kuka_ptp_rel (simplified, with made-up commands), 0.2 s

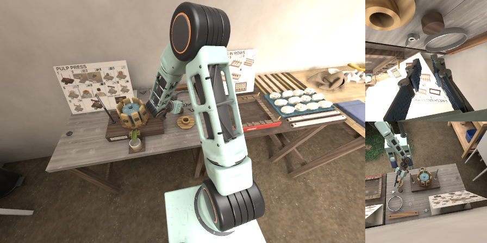R joints -5 39 20 121 -104 59 -33, 581 6 111, 62 -54 -57, 63 77 -4, 24. Torso joints 338. Base. Camera -6 121 669, 62 -12 -78, -19 -98 0

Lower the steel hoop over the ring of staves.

PTP_REL {A1 4.74, A2 2.47, A3 -1.80, A4 -7.54, A5 2.08, A6 -6.56, A7 -6.82}
